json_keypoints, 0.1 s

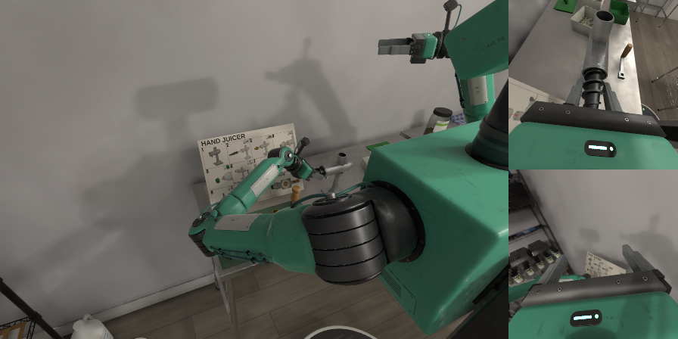R 496 -169 617, 67 73 -10, 73 -68 -5, 110. L 563 -66 142, -1 -81 -59, -100 1 -1, 38. Base. Camera -122 471 796, 74 -29 -60, -37 -93 -1
{"right": {"points": [415.1, -256.3, 629.4, 448.5, -124.3, 620.5, 543.5, -212.8, 613.7]}, "left": {"points": [563.6, 31.0, 212.7, 533.8, -65.9, 142.2, 592.2, -66.6, 142.6]}, "base": [0.0, 0.0, 0.000]}

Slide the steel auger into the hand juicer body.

{"right": {"points": [414.9, -256.1, 629.5, 448.4, -124.1, 620.5, 543.3, -212.7, 613.9]}, "left": {"points": [563.0, 26.8, 213.3, 539.8, -70.4, 143.2, 585.1, -70.9, 143.5]}, "base": [-0.2, 0.2, 0.000]}
